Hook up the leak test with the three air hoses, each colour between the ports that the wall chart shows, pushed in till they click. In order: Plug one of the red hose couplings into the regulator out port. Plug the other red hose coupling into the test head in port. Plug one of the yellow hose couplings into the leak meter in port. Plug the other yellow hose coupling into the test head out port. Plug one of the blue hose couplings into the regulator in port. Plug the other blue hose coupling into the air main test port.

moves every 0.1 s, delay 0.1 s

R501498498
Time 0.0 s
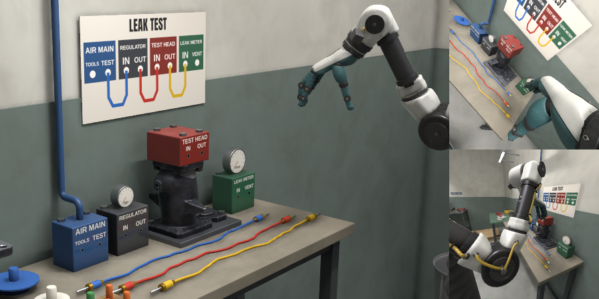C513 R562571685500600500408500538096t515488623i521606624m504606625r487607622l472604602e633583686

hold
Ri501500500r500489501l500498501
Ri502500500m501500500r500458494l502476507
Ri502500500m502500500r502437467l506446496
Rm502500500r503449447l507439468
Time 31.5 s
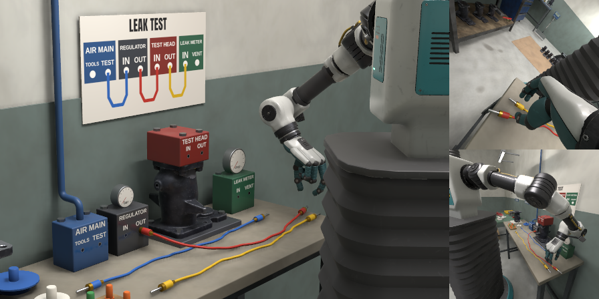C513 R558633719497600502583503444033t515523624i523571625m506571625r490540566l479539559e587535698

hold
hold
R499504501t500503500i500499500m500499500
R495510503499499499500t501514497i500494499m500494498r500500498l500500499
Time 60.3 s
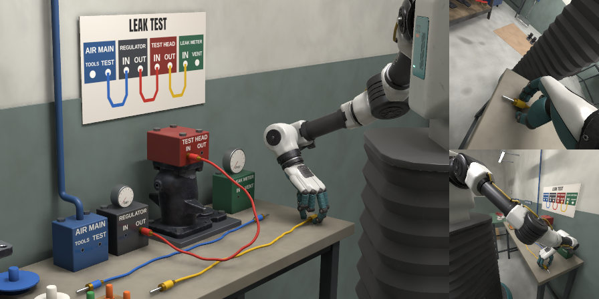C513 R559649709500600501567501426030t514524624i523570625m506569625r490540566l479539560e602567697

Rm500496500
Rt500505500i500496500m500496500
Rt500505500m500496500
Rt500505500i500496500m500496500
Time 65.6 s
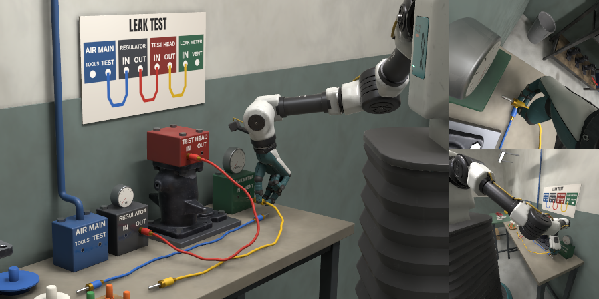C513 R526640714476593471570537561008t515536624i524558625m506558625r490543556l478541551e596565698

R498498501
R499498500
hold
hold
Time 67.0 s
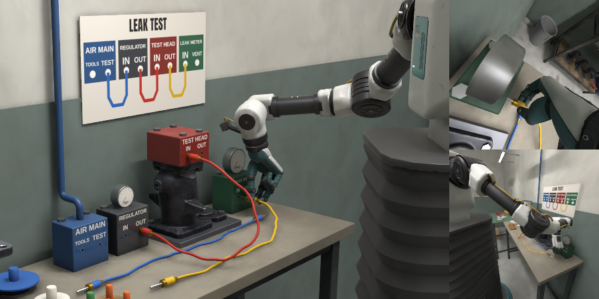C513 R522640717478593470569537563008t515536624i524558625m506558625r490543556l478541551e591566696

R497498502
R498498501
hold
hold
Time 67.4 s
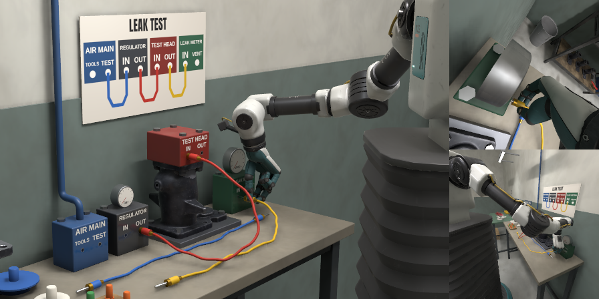C513 R521640718478593470569537563008t516535624i524558625m506558625r490543556l478541551e589566696

hold
hold
hold
R501498499
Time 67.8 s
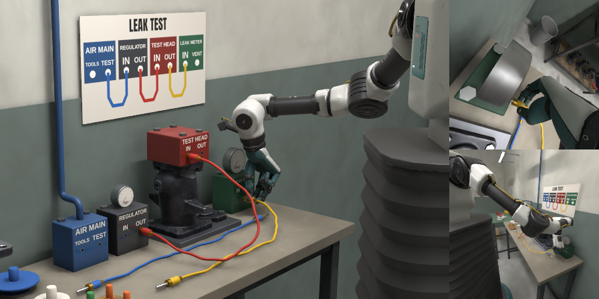C513 R521640718478593470569537563008t516535624i524558625m506558625r490543556l478541551e589566696

hold
hold
hold
hold
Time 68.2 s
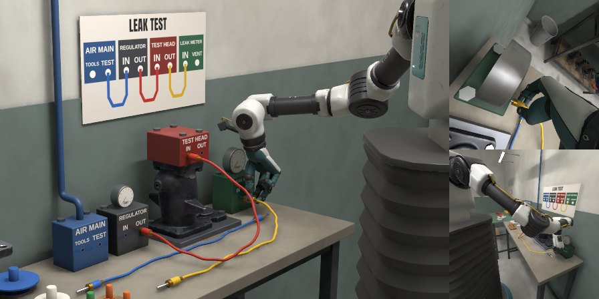C513 R521640718478593470569537563008t516535624i524558625m506558625r490543556l478541551e590566696

hold
hold
hold
hold
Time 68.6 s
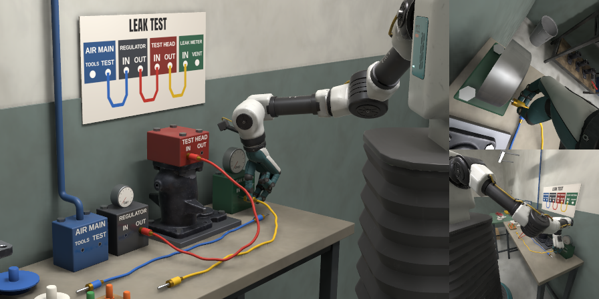C513 R521640718478593470569537563008t516535624i524558625m506558625r490543556l478541551e590566696

hold
hold
hold
hold
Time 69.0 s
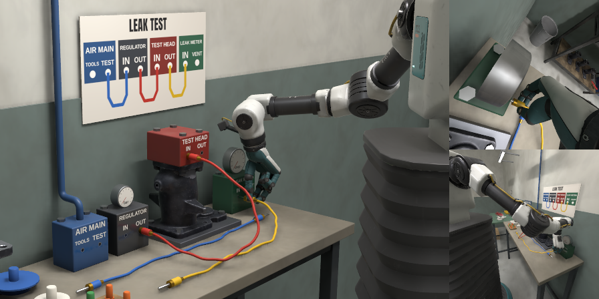C513 R521640718478593470569537563008t516535624i524558625m506558625r490543556l478541551e590566696

hold
hold
hold
hold
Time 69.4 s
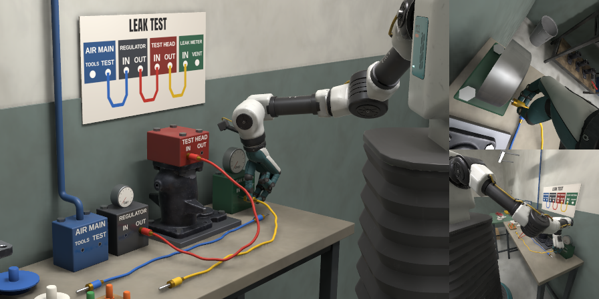C513 R521640718478593470569537563008t516535624i524558625m506558625r490543556l478541551e590566696

hold
hold
hold
hold
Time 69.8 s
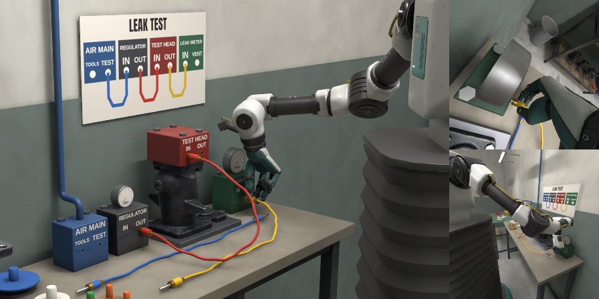C513 R521640718478593470569537563008t516535624i524558625m506558625r490543556l478541551e590566696

hold
hold
hold
hold
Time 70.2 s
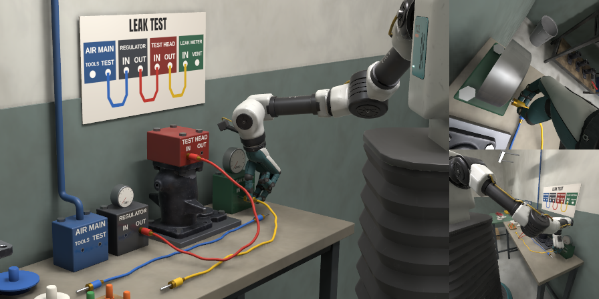C513 R521640718478593470569537563008t516535624i524558625m506558625r490543556l478541551e590566696

hold
hold
R498498501
R495497503
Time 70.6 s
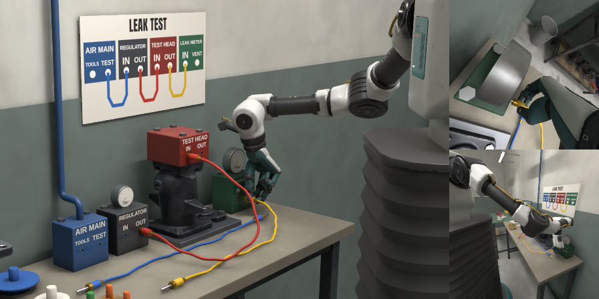C513 R521640718478593470569537563008t516535624i524558625m506558625r490543556l478541551e589566696

R493497504
R493497504
R492496505
R490496506
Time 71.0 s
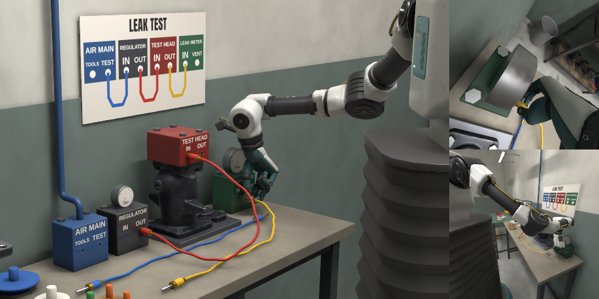C513 R520640720478593470569537562008t515536624i524559625m506558625r490543556l478541551e586566695

R490496507
R490496506
R489495506
R487495507
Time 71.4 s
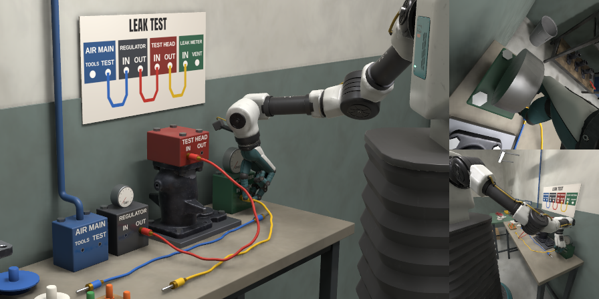C513 R518640721479593469570536562008t514536624i524559625m506558625r490543556l478541551e584567694

R485495508
R484494508
R485494508
R488494507
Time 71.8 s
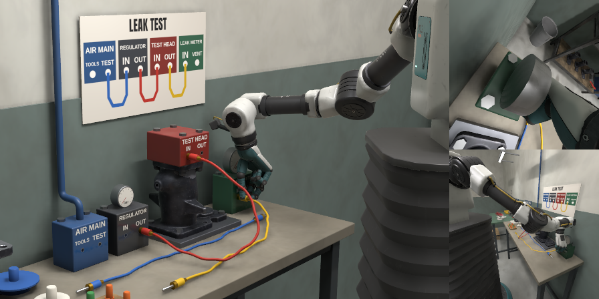C513 R516640722480593469570536562008t513537623i524559625m505559626r490543556l478541551e580566693

R488494507
hold
R493496503
R499497500
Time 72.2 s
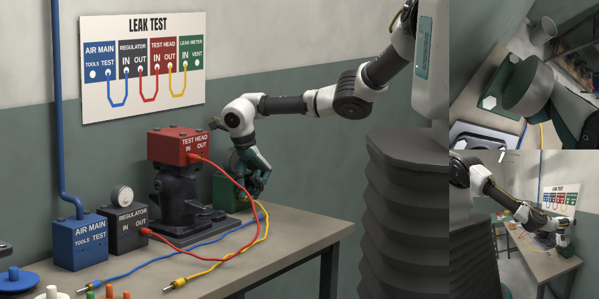C513 R516640722479593469570536562008t513537623i524559625m505559626r490543556l478541551e580566693

R502498499
R503498498
R502498498
R502498498
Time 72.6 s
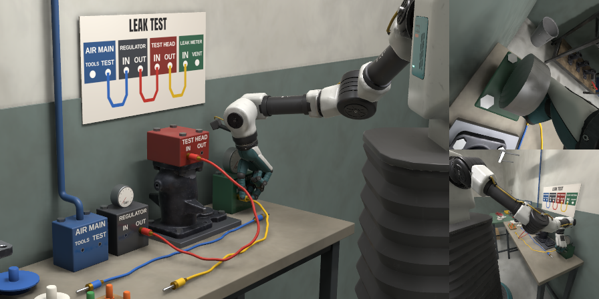C513 R516640722478593470569537563008t515536624i524559625m506558626r490543556l478541551e583566694

hold
hold
hold
hold
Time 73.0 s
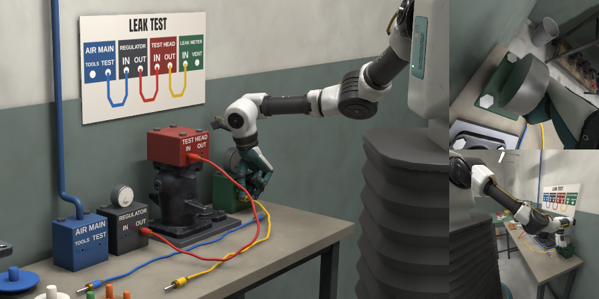C513 R517640722478593470569537563008t515536624i524559625m506558626r490543556l478541551e584566694

hold
hold
hold
hold
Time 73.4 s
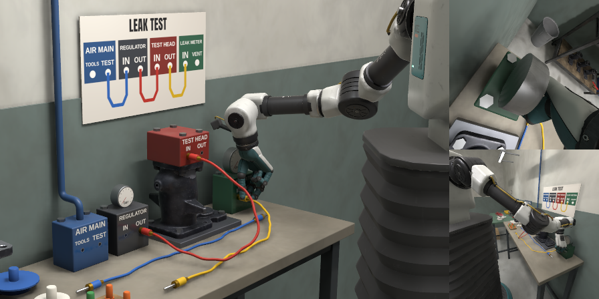C513 R517640722478593470569537563008t515536624i524559625m506558626r490543556l478541551e584566694

hold
hold
hold
hold
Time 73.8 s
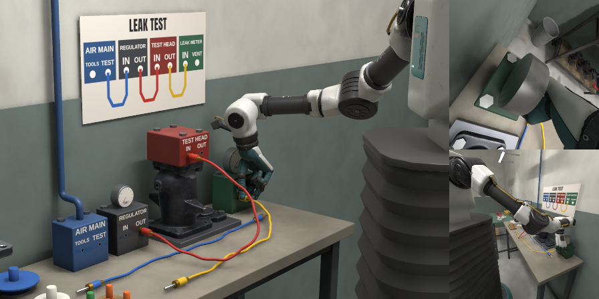C513 R517640722478593470569537563008t515536624i524559625m506558626r490543556l478541551e584566694

hold
hold
hold
hold
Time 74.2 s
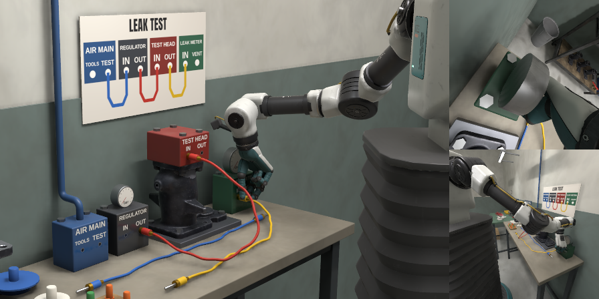C513 R517640722478593470569537563008t515536624i524559625m506558626r490543556l478541551e584566694

hold
hold
hold
hold
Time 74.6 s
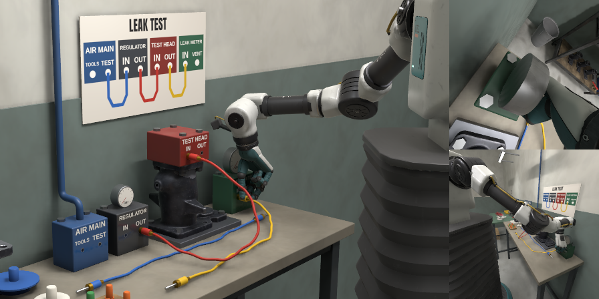C513 R517640722478593470569537563008t515536624i524559625m506558626r490543556l478541551e584566694

hold
hold
hold
hold
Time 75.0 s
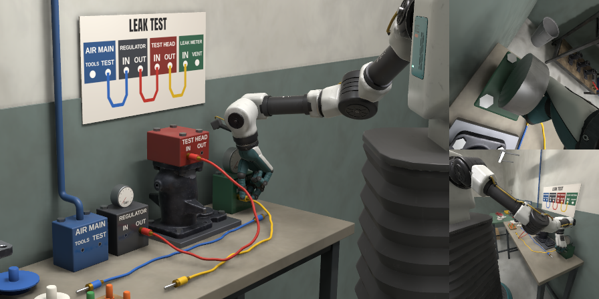C513 R517640722478593470569537563008t515536624i524559625m506558626r490543556l478541551e584566694

hold
hold
hold
hold
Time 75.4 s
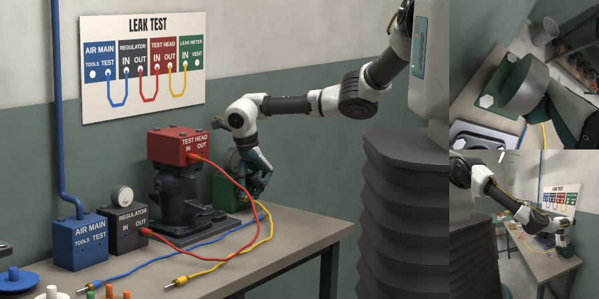C513 R517640722478593470569537563008t515536624i524559625m506558626r490543556l478541551e584566694

hold
hold
hold
hold
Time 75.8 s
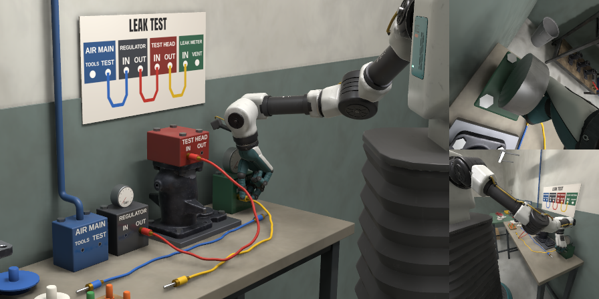C513 R517640722478593470569537563008t515536624i524559625m506558626r490543556l478541551e584566694

hold
hold
hold
hold
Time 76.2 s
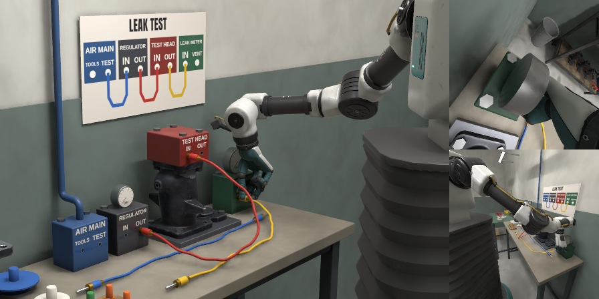C513 R517640722478593470569537563008t515536624i524559625m506558626r490543556l478541551e584566694

hold
hold
hold
hold
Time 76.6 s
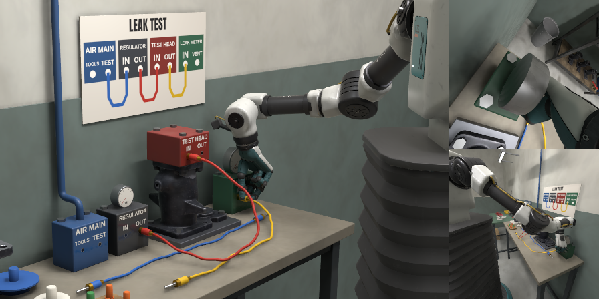C513 R517640722478593470569537563008t515536624i524559625m506558626r490543556l478541551e584566694

hold
hold
hold
hold
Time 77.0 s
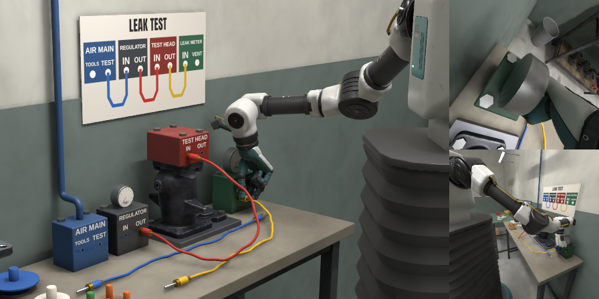C513 R517640722478593470569537563008t515536624i524559625m506558626r490543556l478541551e584566694

hold
hold
hold
hold
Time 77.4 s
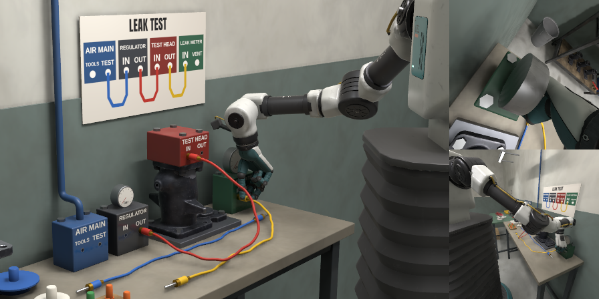C513 R517640722478593470569537563008t515536624i524559625m506558626r490543556l478541551e584566694

hold
hold
hold
hold
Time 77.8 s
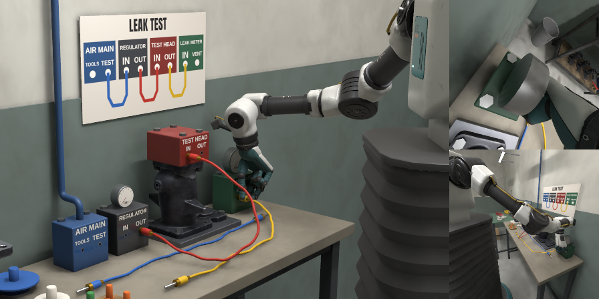C513 R517640722478593470569537563008t515536624i524559625m506558626r490543556l478541551e584566694

hold
hold
R501498499t507544473i495475488m498476486
Rt504531484i496484493m499485491r500498502l500500501
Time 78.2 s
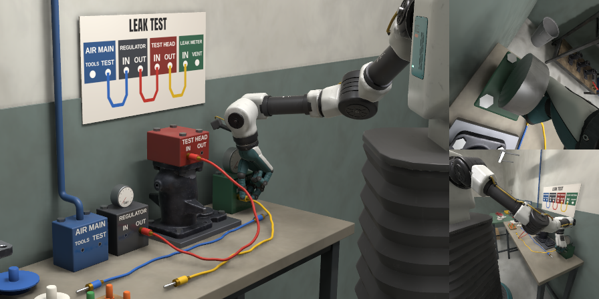C513 R517640722478593470569537563008t515536624i524559625m506558626r490543556l478541551e584566694

Rt501506497i499500499m500501498r500496504l500499503
Rt500489501i501510500m500511500r500499506l500498505
R501497499t500486501i501511500m500512500r500499505
R502495499t500485501i501511500m500511500
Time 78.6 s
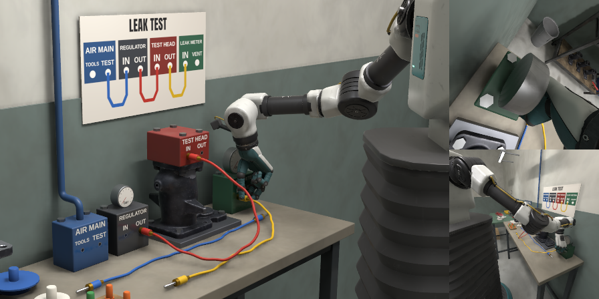C513 R517640722478593470569537563024t515529624i524567625m507567625r490541562l478540556e584566694

R502491498t500493500i500504500m500504500r500500502l501500502
R504487497t500499500r500500502
R506482494t500502500i500499500m500499500r500500502l501500502
R508479491499501501500i500499500r500500502
